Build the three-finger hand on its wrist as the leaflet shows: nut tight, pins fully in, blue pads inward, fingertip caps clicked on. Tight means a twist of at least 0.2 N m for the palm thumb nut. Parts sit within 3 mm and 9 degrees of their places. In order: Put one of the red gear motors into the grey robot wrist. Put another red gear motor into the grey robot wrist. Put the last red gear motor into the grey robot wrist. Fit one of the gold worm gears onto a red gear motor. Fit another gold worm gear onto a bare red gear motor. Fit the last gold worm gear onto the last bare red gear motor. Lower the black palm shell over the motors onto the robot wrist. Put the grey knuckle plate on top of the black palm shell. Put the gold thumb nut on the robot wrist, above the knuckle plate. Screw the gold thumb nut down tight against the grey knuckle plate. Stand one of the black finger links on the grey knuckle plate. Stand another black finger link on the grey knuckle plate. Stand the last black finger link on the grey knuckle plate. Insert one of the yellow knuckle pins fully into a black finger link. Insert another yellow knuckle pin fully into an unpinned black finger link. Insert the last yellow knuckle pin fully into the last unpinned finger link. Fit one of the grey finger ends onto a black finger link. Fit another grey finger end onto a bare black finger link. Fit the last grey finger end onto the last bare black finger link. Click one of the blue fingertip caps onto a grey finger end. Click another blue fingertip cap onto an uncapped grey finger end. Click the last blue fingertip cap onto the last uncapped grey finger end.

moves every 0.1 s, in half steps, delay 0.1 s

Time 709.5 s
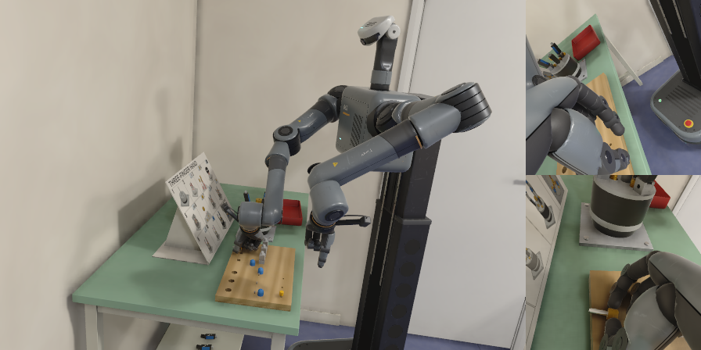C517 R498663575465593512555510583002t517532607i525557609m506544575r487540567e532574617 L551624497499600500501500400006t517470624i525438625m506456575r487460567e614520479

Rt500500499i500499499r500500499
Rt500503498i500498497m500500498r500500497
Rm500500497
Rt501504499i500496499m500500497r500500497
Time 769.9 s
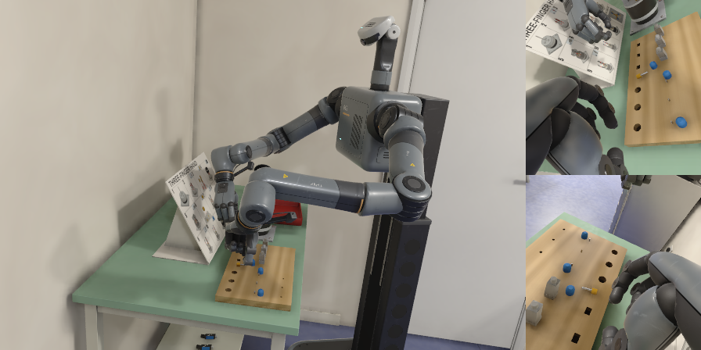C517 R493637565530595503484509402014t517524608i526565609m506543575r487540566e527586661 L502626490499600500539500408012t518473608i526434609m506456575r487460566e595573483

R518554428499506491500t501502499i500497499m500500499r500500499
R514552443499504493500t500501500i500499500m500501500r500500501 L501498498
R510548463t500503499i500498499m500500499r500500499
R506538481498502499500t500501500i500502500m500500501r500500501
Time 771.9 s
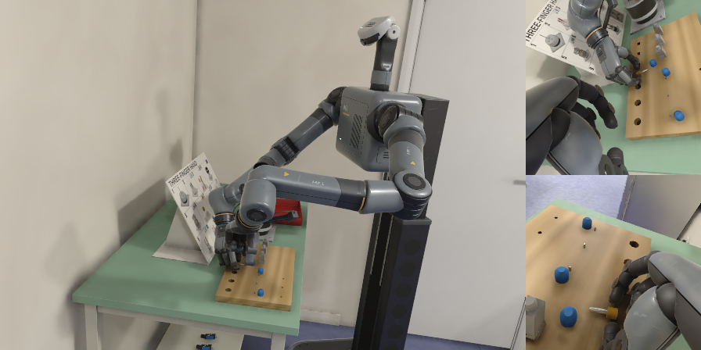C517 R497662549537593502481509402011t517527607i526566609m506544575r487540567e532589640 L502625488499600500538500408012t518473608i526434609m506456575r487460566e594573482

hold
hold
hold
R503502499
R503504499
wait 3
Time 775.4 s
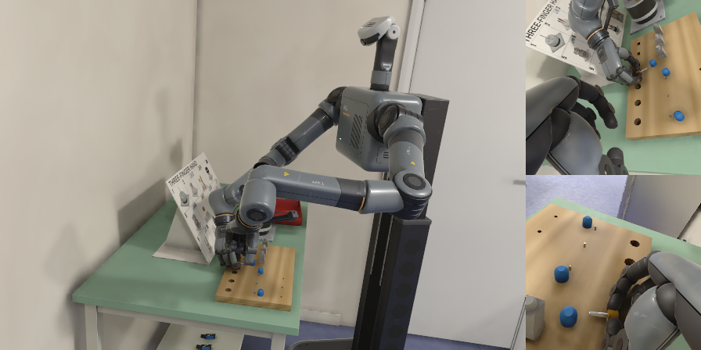C517 R497663548537593502481509402001t517533607i525555609m506544570r487540562e533589639 L502625488499600500538500408012t518473608i526434609m506456575r487460566e594573482

R500496500
R500490500t501503499i500497499
R502484501
R502480501
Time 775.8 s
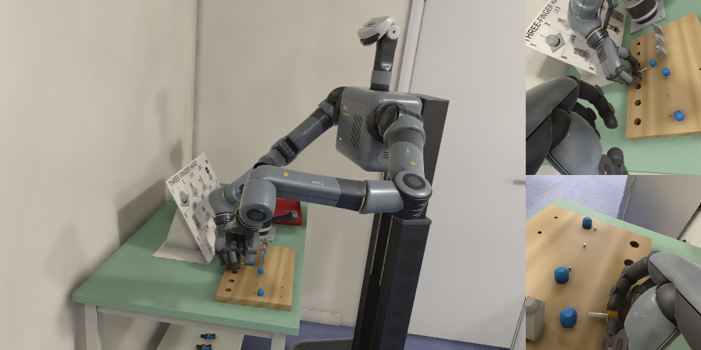C517 R497661548537593502481510402000t517533607i525555609m506544569r487541561e532589640 L502625488500600500538500408012t518473608i526434609m506456575r487460566e594573482

R499482502
R499482502
R500480500
R500484500
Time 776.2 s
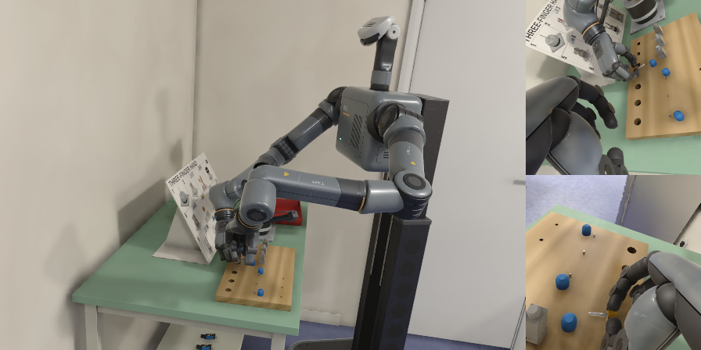C517 R497657548537593502481509402000t517533607i525555609m506544569r487541561e531589642 L502625488499600500538500408012t518473608i526434609m506456575r487460566e594573482

R500488500
R500492500
hold
hold
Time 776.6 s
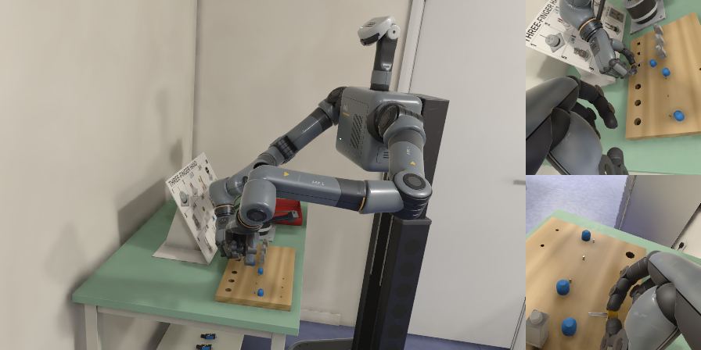C517 R497655548537593502481509402000t517533607i525555609m506544569r487541561e531589643 L502625488499600500538500408012t518473608i526434609m506456575r487460566e594573482

hold
R500494504
R500488511502504501500e494498521
R502480527503516499500e496504548
R504472545503526499500
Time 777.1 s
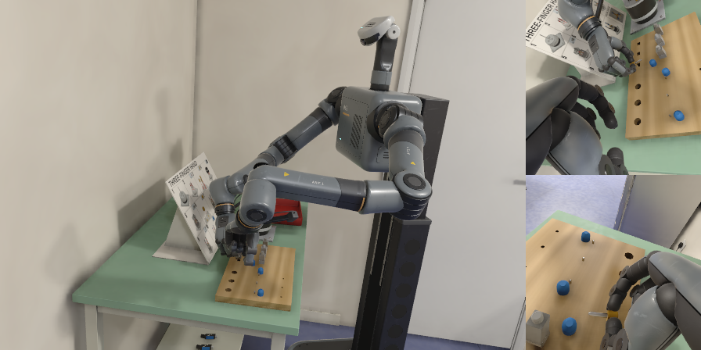C517 R497653550537593502479510403000t517533607i525555609m506544569r487541561e530589648 L502625488500600500538500408012t518473608i526434609m506456575r487460566e594573482

R507464568504538500500
R509460585506548500500
R508460598509556499500t501503499
R507460600508560497500t501504499i500497499m500500499
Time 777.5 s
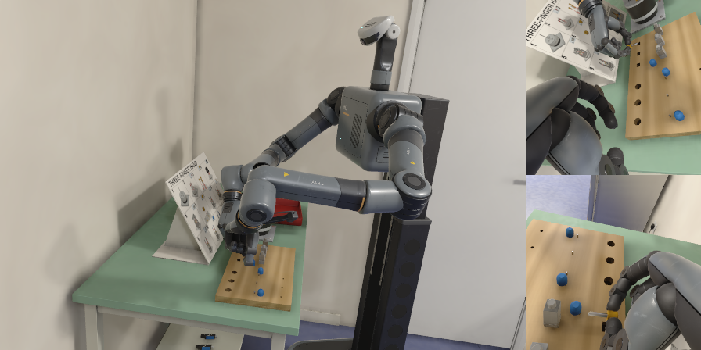C517 R498645565536593494450513414000t517533607i525555609m506544569r487541561e536593671 L502625488500600500538500408012t518473608i526434609m506456575r487460566e594573482

R509460603508560497500i500496498m500500498r500500499
R509460603508560497500t501505498r500501498
R509460603509560495500m500501498 L500500500
R508460604509560493500m500501498
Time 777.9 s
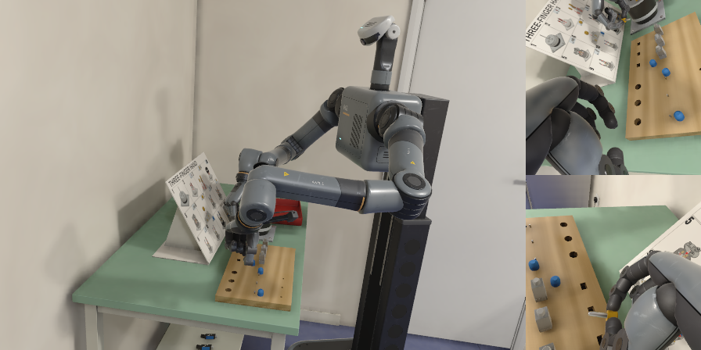C517 R500637586532593483418518445000t517533608i525555609m506544567r487542559e549595690 L502625488500600500538500408012t518473608i526434609m506456575r487460566e594573482

R506460604509560493500r500500499
R506462604507560492500
R506462604506560491500
R508460604506560491500
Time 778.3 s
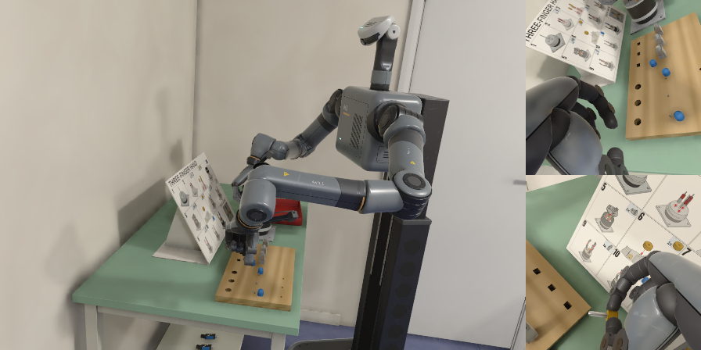C517 R501628608527593473404524487000t517533608i525555609m506545566r487542558e562593702 L502625488500600500538500408012t518473608i526434609m506456575r487460566e594573482

R509460603506558491500
R508466598506556491500
R506480587503550493500
R505494569503540493500
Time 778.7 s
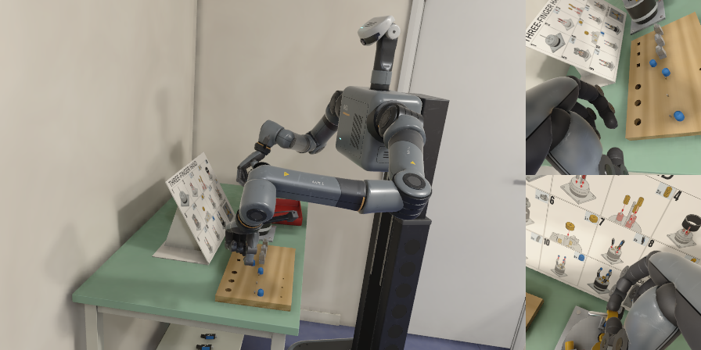C517 R503620629519592466408529528000t517533608i525555609m506545566r487542558e573591709 L502625488499600500538500408012t518473608i526434609m506456575r487460566e594573482

R503516546502526494500
R500534526501514496500
R499548513503508499500
R499554504t501503499i500497499m500500501r500500501
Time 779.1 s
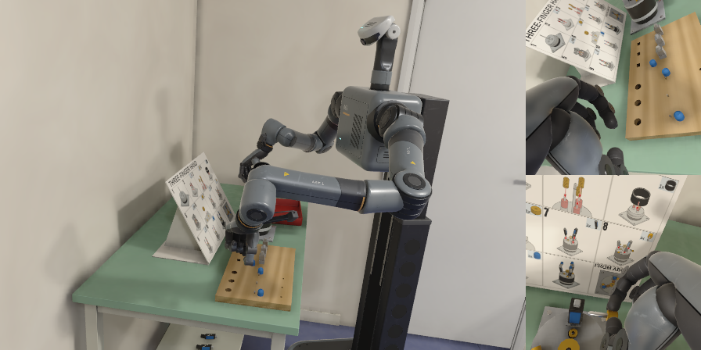C517 R503624638515592463415532543000t517533608i525555609m506545566r487542558e579591710 L502625488499600500538500408012t518473608i526434609m506456575r487460566e594573482

R500558500m500499502r500500502
R502556501e513502501
R502550501i500497498r500499502
R500542500
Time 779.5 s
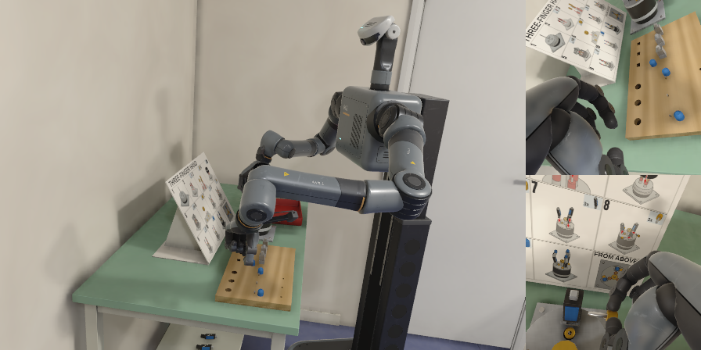C517 R503636638515592464416531544000t517533608i525555609m506544567r487542560e581592710 L502625488499600500538500408012t518473608i526434609m506456575r487460566e594573482

R500530500
R500518500
R500508500
hold
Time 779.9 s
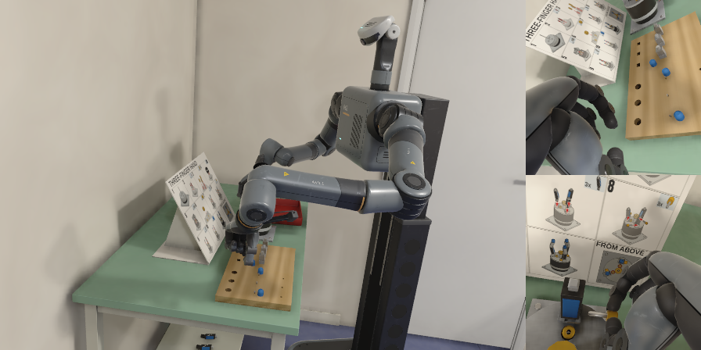C517 R503642638515592464416531544000t517533608i525555609m506544567r487541561e582593709 L502625488499600500538500408012t518473608i526434609m506456575r487460566e594573482

hold
R501502498500498500500
R499506497
R500508496500498500500
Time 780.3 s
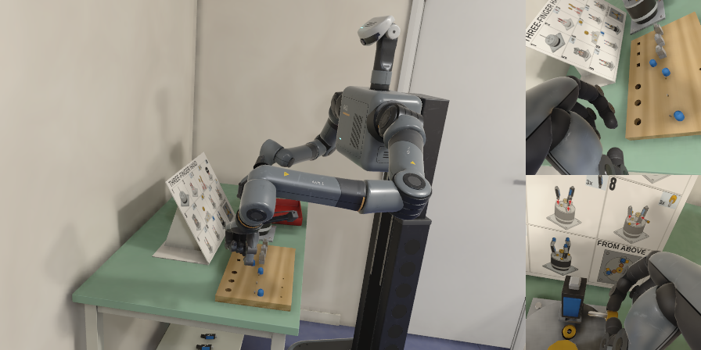C517 R503642637515592464415531543000t517533608i525555609m506544567r487541561e582593709 L502625488499600500538500408012t518473608i526434609m506456575r487460566e594573482

R500506496500498500500
R499504497500498500500
hold
hold
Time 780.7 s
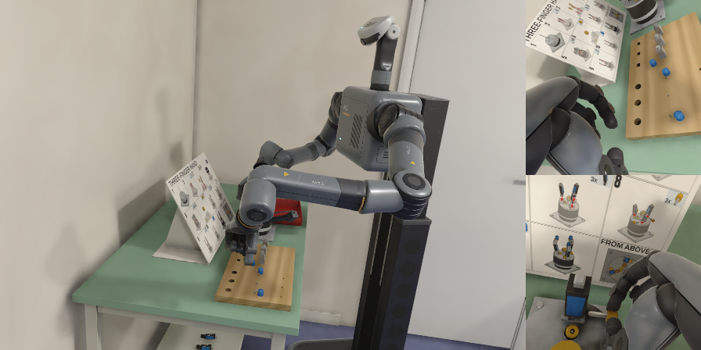C517 R503643637516592464415531542000t517533608i525555609m506544567r487541561e582594708 L502625488499600500538500408012t518473608i526434609m506456575r487460566e594573482

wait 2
R501498498
hold
R500500496
hold
R499500497
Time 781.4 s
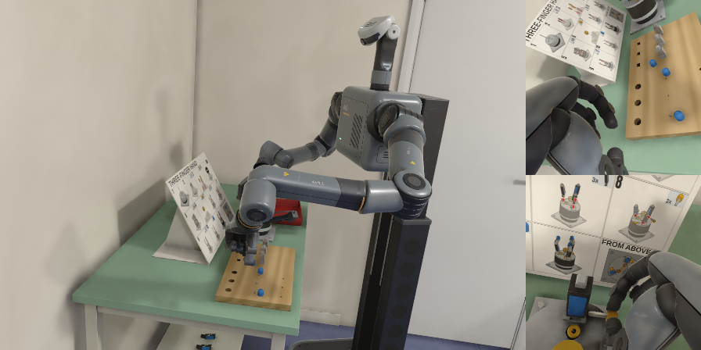C517 R503643636516592464415531542000t517533608i525555609m506544567r487541561e581594708 L502625488499600500538500408012t518473608i526434609m506456575r487460566e594573482

R500500496
hold
hold
hold
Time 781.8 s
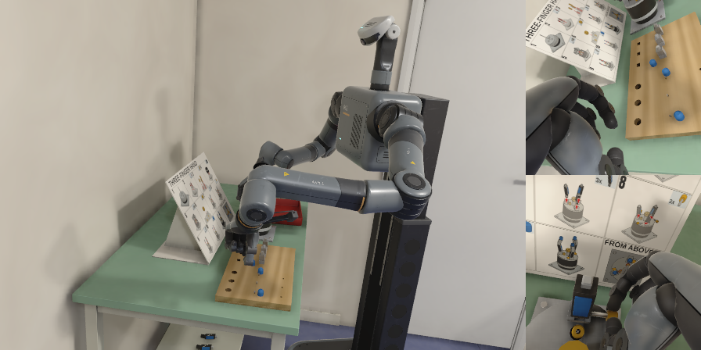C517 R503643635516592464415531542000t517533608i525555609m506544567r487541561e581594707 L502625488499600500538500408012t518473608i526434609m506456575r487460566e594573482

hold
R500500496
R499500493
R497500490
R498498488
R500498489
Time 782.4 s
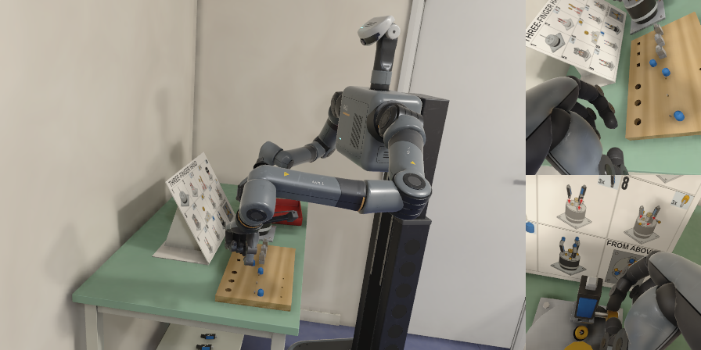C517 R502643634516592464415531542000t517533608i525555609m506544567r487541561e580595706 L502625488499600500538500408012t518473608i526434609m506456575r487460566e594573482

R499500491
R500500494
R500500496
hold
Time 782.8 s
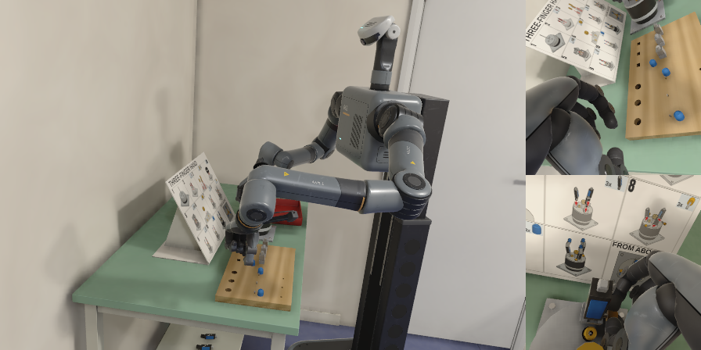C517 R502643632516592464415531542000t517533608i525555609m506544567r487541561e579596705 L502625488499600500538500408012t518473608i526434609m506456575r487460566e594573482

hold
R501500498
hold
hold
R500500500t501502499i500498499m500500501
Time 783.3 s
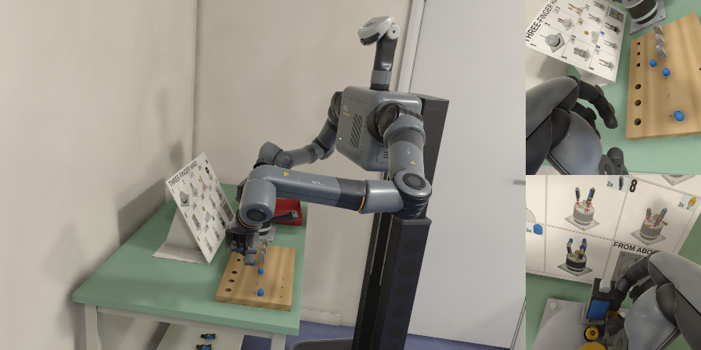C517 R502643632516592464415531542000t517533608i525555609m506544567r487541561e579596705 L502625488499600500538500408012t518473608i526434609m506456575r487460566e594573482

Rt500501500i500499500
Rt500499500i500501500m500500499
Rt500498500i500501500m500500499
Rt500497500i500502500
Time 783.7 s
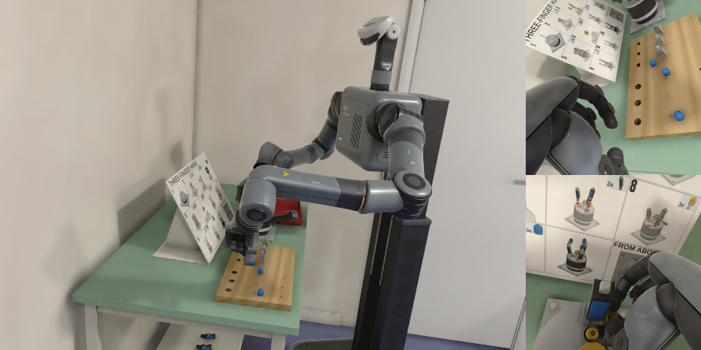C517 R502643632516592464415531542001t517533608i525556610m506544568r487541561e579596705 L502625488499600500538500408012t518473608i526434609m506456575r487460566e594573482

Rt500497500i500503500
Rt500494500i500506500m500500501r500500501
Rt500494501m500500504r500499503
Rt500494501m500500506r500499504
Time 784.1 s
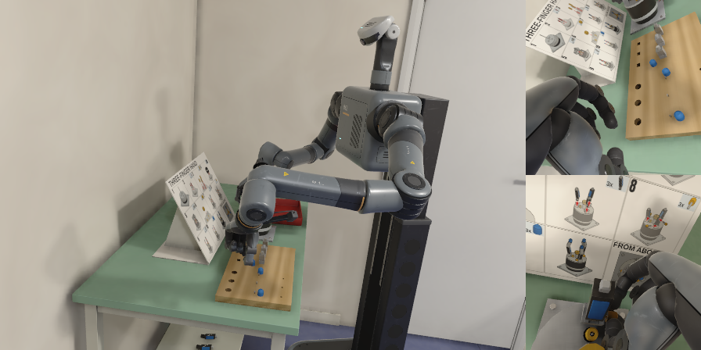C517 R502643632516592464415531542004t517531607i525560609m506544568r487541562e579596705 L502625488500600500538500408012t518473608i526434609m506456575r487460566e594573482

Rt501494501m500500505r500500504
Rm500500503
Ri500501499m500500502
Rr500500501
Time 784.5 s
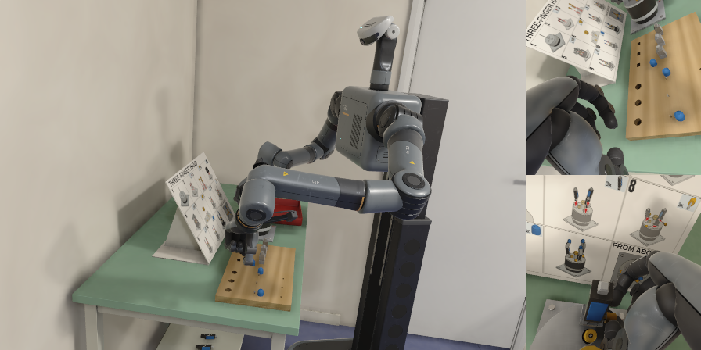C517 R502644632516592464415531542007t517529607i525562609m506543574r487541566e579596705 L502625488500600500538500408012t518473608i526434609m506456575r487460566e594573482

R505498498t501494502
R506500500
R504502506
R504506510
R505506515502500501500t500496500
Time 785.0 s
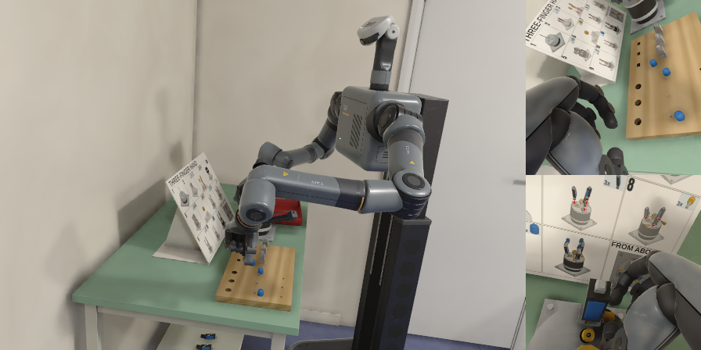C517 R502644633516592464415532542011t518526608i525563609m506544575r487540567e580595706 L502625488500600500538500408012t518473608i526434609m506456575r487460566e594573482

R504502517t499501499
R495500513t499506499
R486500507
R485500500
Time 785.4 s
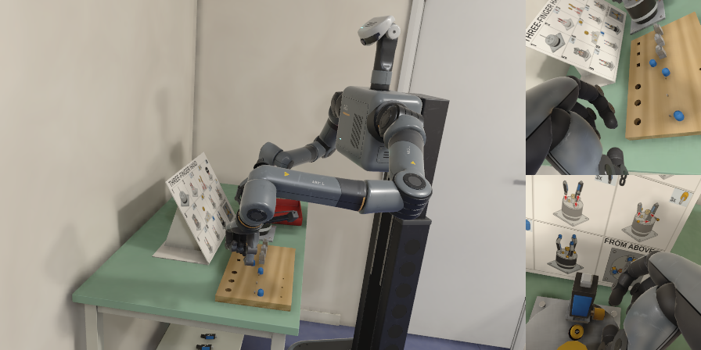C517 R502645636516592464415531542010t517527608i525563609m506544575r487540567e580595707 L502625488499600500538500408012t518473608i526434609m506456575r487460566e594573482

R491500496
R496498494
R499496493
R500498494
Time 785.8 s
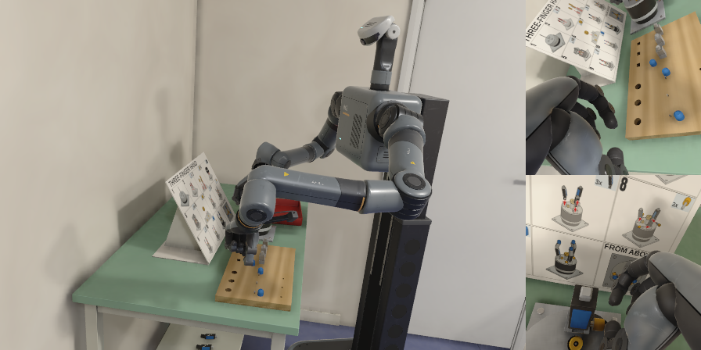C517 R500644635516592465415531542007t517529607i525563609m506544575r487540567e579595706 L502625488499600500538500408012t518473608i526434609m506456575r487460566e594573482

R500498494
hold
hold
Rt501501500
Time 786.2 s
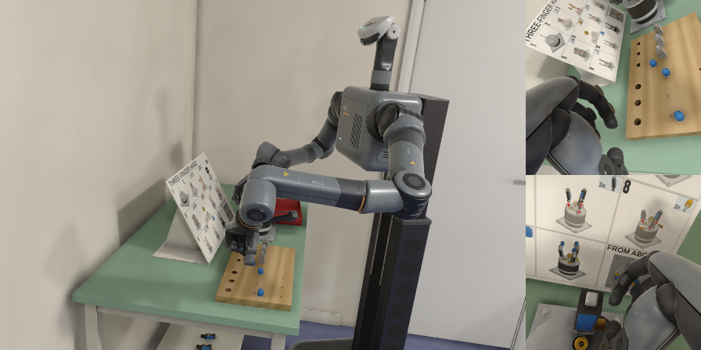C517 R500644635516592465415531542007t517530607i525563609m506544575r487540567e579596706 L502625488499600500538500408012t518473608i526434609m506456575r487460566e594573482

hold
hold
Rt501500500
hold
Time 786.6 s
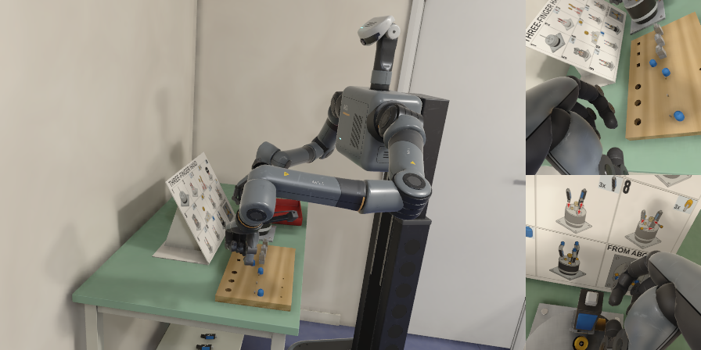C517 R500644634516592464415531542006t517531607i525563609m506544575r487540567e579596706 L502625488499600500538500408012t518473608i526434609m506456575r487460566e594573482

hold
R499502502
R500500504t501499500
R501498507
R501492509
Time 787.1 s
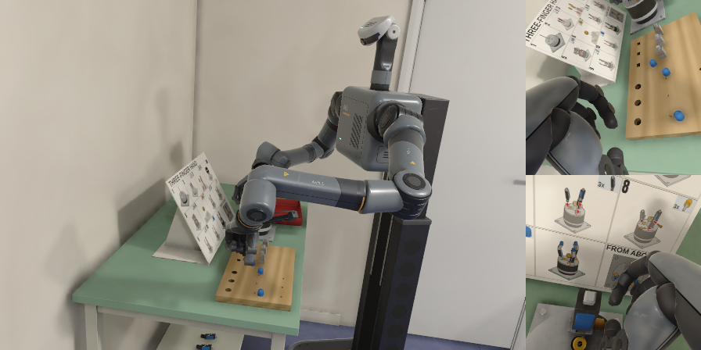C517 R500644635516592465415531542007t518530607i525563609m506544575r487540567e579595706 L502625488499600500538500408012t518473608i526434609m506456575r487460566e594573482

R501480509t499500500e497488512
R503468510
R501462509
R501460507
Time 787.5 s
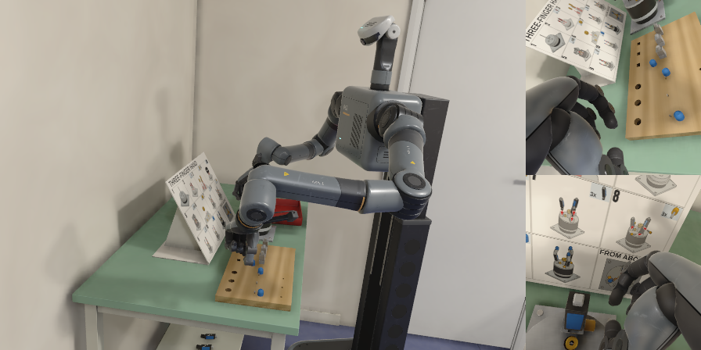C517 R500638637516592464415531542007t517530607i525563609m506544575r487540567e579593709 L502625488499600500538500408012t518473608i526434609m506456575r487460566e594573482

R500466504
R500478504
R499488502
R500496500
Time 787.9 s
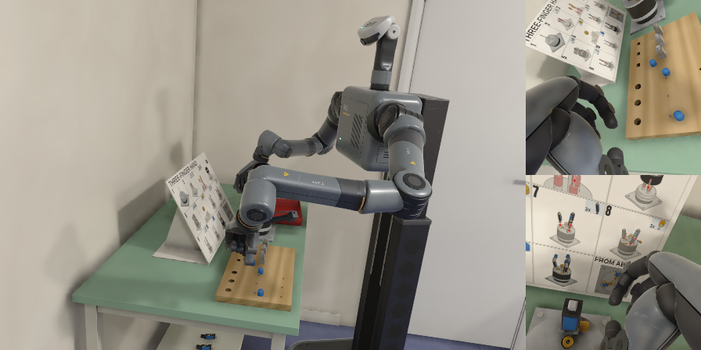C517 R500633638516592464415531542007t517530607i525563609m506544575r487540567e578592709 L502625488499600500538500408012t518473608i526434609m506456575r487460566e594573482

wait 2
Lt500501501i500499502
Lt499506507i500491510
Lt499520515i502476516
Lt500530514i503468512
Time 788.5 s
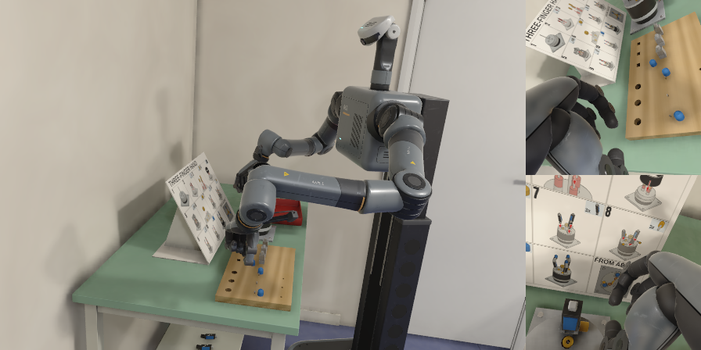C517 R501633638516592465415531542007t517530607i525563609m506544575r487540567e578592709 L502625488499600500538500408018t517477612i526428616m506456575r487460566e594573482

Lt501529507i503474504
Lt500520500
Lt500511498
Lt500505499i500497499
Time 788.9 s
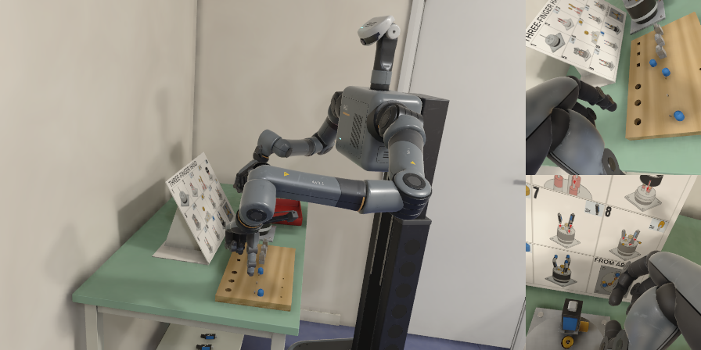C517 R500633638516592464415531542007t517530607i525563609m506544575r487540567e578592709 L502625488499600500538500408066t517509623i529397624m506456575r487460566e594573482

hold
Lt500501500
Lt500499500i500504501
R499492504500498500500 L501502507500496500500t500493502i499512502
R494482509502496501500 L504506517500490500500t500488502i498516501
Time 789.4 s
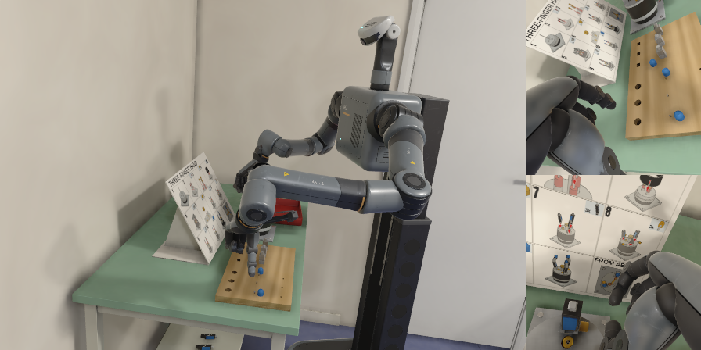C517 R500632638516592465415531542007t517530607i525563609m506544575r487540567e578592710 L502625489500600500539500408067t517511622i528400625m506456575r487460566e595573482

R487472521506494502500 L508510533500480500500t500486501i499513500
R480466535509492504500 L512514550500472500500i499510499
R468468552511490504500 L518520568500462500500i499511500
R460474568512488507500 L520526579500452500500t500496498i499513500
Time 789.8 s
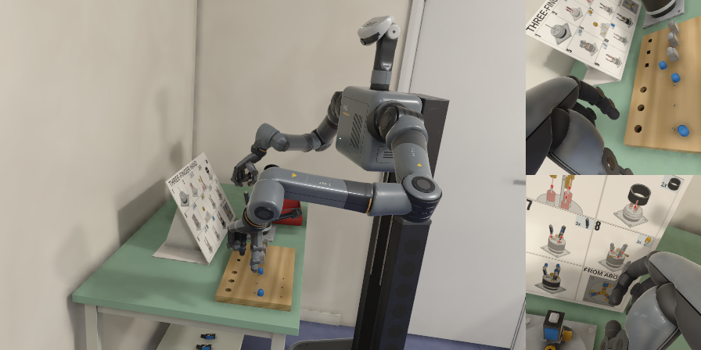C517 R496626645516594471412526538007t517530607i525563609m506544575r487540567e576587713 L504628498500600499557499418044t517497624i527417625m506456575r487460566e604574482

R453486580514488508500e499460530 L521528588500448500500t500491500i499512500
R449496585514488508500e501460529 L522528591500446500500t500488500i499510500
R445500588513488510500e504466523 L521528592499446502500t500488500i500505500
R447502589512488509500e504468521 L521528592501446503500t500490500i500503500
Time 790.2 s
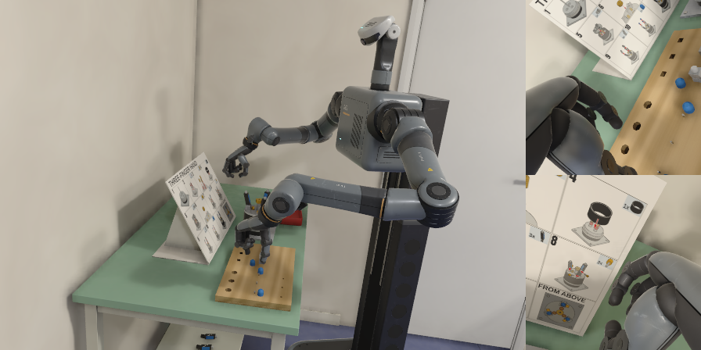C517 R485624664512598482407517532007t517530607i525563609m506544575r487540567e576579719 L509634517501600499585499447026t517486624i526430625m506456575r487460566e615579485

R447502589513486510500 L521526592501446503500t500491500
R447500589513486510500 L520526590500446500500t500501500i500504500
R447502589513488512500 L519528587498446499500t500501500i500501500
R449502589513488512500 L517528587497446501500t500497500
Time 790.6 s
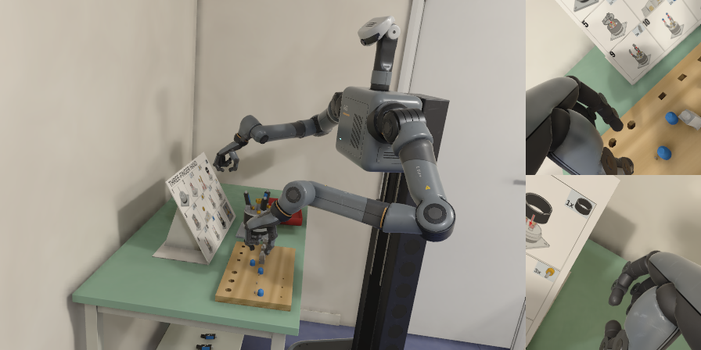C517 R473624683507599492403508524007t517530607i525563609m506544575r487540567e576574722 L513640536501600500599499484021t517481624i525433625m506456575r487460566e620596500

R453502580512490509500 L516524578497452501500i500503499
R461502566508490507500 L515520564500462500500t500499500i500499500
R473500547506492507500 L510516545500472500500t500498500
R482500529504496506500 L506512528498482499500
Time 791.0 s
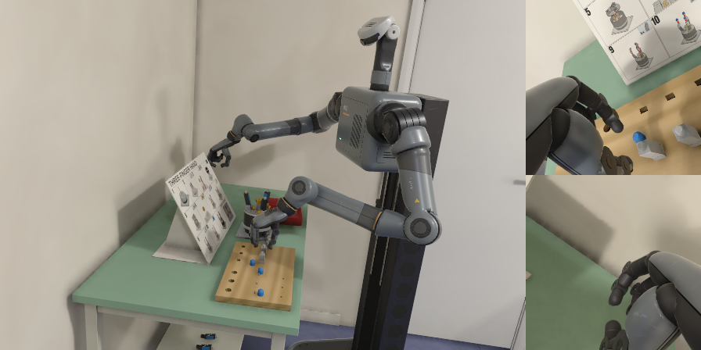C517 R464625698502600499401502517007t517530607i525563609m506544575r487540567e574571723 L516645551500600500599500513018t517478624i525432625m506456575r487460566e622607517

R490500513 L503506514498492499500
R498500506502500501500
L502502501500500500500
hold
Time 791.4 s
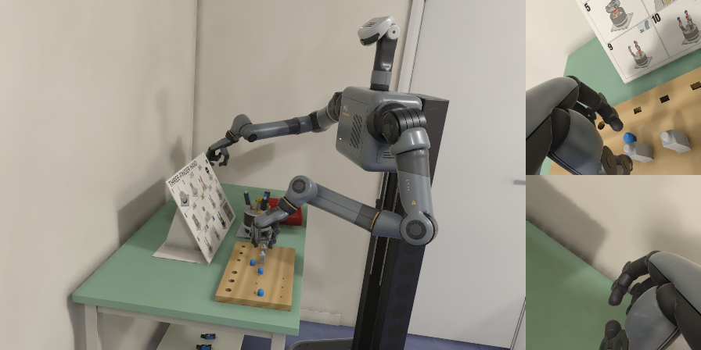C517 R463625700500600500401500516007t517530607i525563609m506544575r487540567e574571723 L516645553500600499599500517016t517476624i525431625m506456575r487460566e622608520

L500500500
hold
hold
L501508498
L501516498
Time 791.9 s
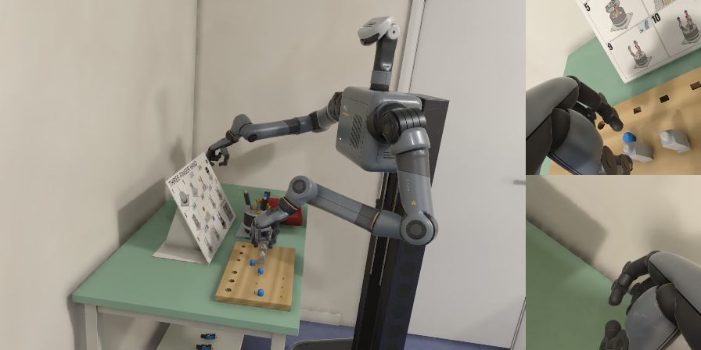C517 R463625700500600500401500516007t517530607i525563609m506544575r487540567e574571723 L516646553500600499599500517016t517476624i525431625m506456575r487460566e622608520

L503530499502500501500
L502540501
L502536501
L500524500
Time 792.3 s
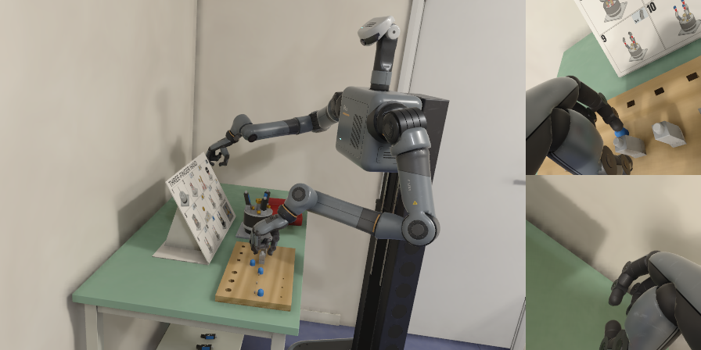C517 R463625700500600500401500516007t517530607i525563609m506544575r487540567e574571723 L517653552500600500599500517016t517476624i525431625m506456575r487460566e623608520

L500514500
hold
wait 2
Lt500495500i500504500
hold
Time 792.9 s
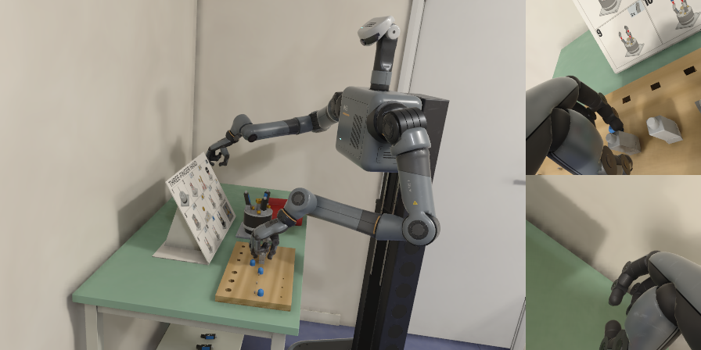C517 R463625700500600500401500516007t517530607i525563609m506544575r487540567e574571723 L517655552500600500599500517016t517476624i525431625m506456575r487460566e624608521

Lt500495500i500505500
Lt500496500i500505500
Lt500496500i500505500
Lt500496500i500505500
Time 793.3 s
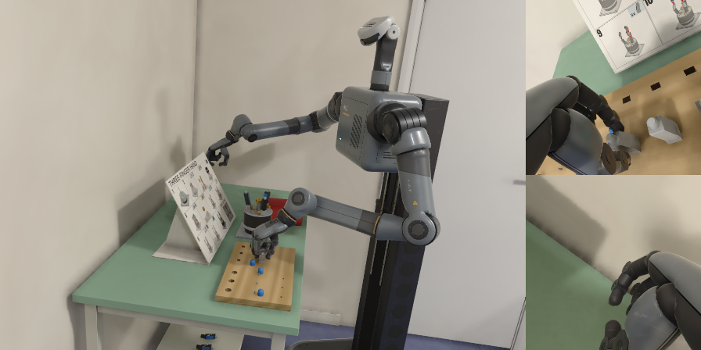C517 R463625700500600500401500516007t517530607i525563609m506544575r487540567e574571723 L517655552500600500599500517007t517470624i525438625m506456575r487460566e624608521

Lt500495500i500501500
Lt500497499i500504499
L500500500t500493498i499509497m500500498r500500498
Lt501490496i499513495m500500497r500500497
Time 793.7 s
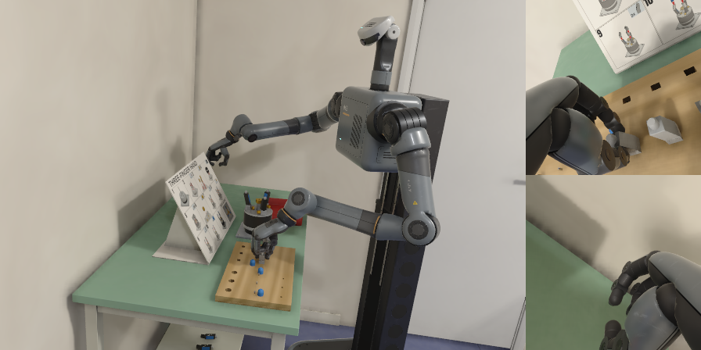C517 R463625700500600500401500516007t517530607i525563609m506544575r487540567e574571723 L517655552500600500599500517004t517468624i525438625m506456574r487460566e624608521

hold
Lt502488497i499513496m500500497r500500497
Li499512496m500500497r500500497
Lm500500497
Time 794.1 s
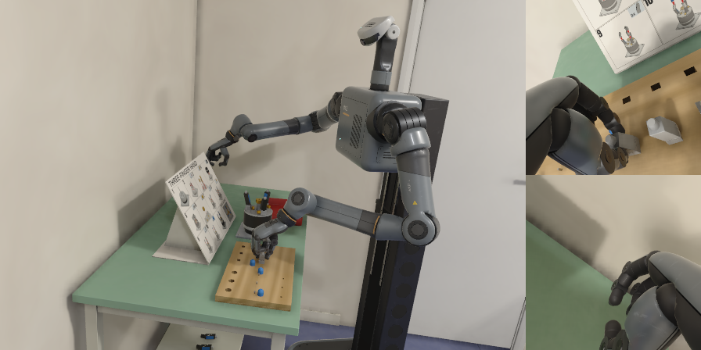C517 R463625700500600500401500516007t517530607i525563609m506544575r487540567e574571723 L516655553500600500599500517003t516468623i525440625m506456571r487459563e624608521

Lm500500497r500500497
L500498500
L500492500m500500497r500499497
L500482500
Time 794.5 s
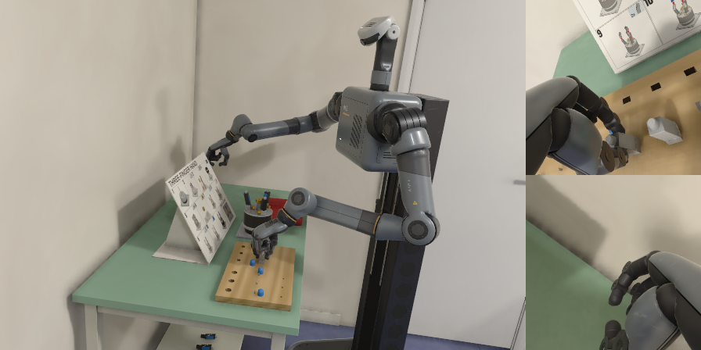C517 R463625700500600500401500516007t517530607i525563609m506544575r487540567e574571723 L516655553500600500599500517003t516467624i525440625m506456567r487459559e623608521

L501472498m500500497r500499498
L502464501500502500500
L501456509500510500500
L500454517500522500500
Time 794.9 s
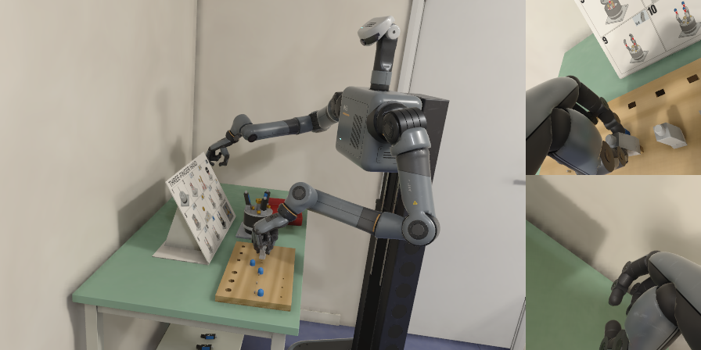C517 R463625700500600500401500516007t517530607i525563609m506544575r487540567e574571723 L517648553500600500599500516003t516467624i525440625m506456564r487458557e623608519

L500456528498536499500
L501462539498548499500t504488497m500499499r500499499
L501466550500558500500
L500470554500566500500
